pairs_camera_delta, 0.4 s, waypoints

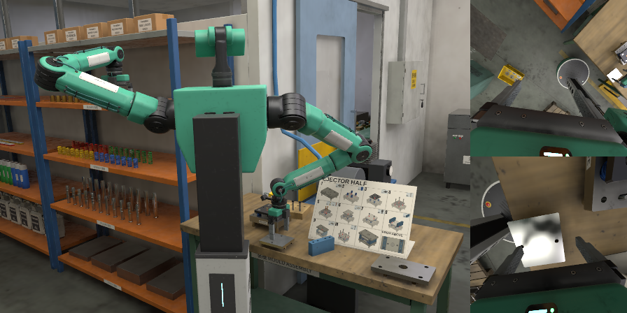R 197 337 1785, 4 98 22, 61 -19 77, 110. L -519 -238 1777, 4 98 21, 99 -2 -11, 110. Base. Camera 773, -4 -98 -22

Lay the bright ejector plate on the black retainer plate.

R: position x=-14 y=+5 z=-16 | L: position x=+0 y=+0 z=+0 | base forward=+0 left=+0 turn_left=+0.0
